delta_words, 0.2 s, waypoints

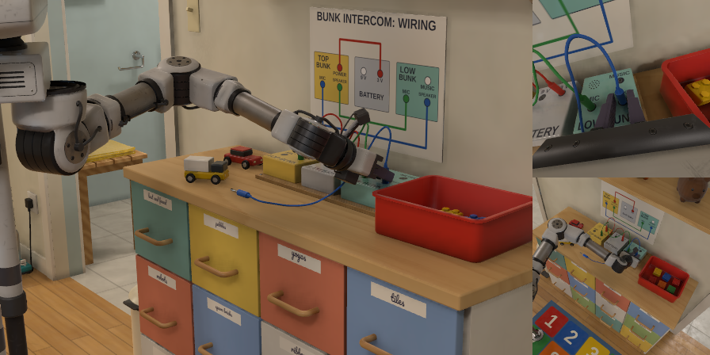R 227 474 1747, 69 47 54, 62 0 -79, 20. Camera 548, -1 26 96, 100 2 0

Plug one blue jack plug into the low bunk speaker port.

R right 0 open 8
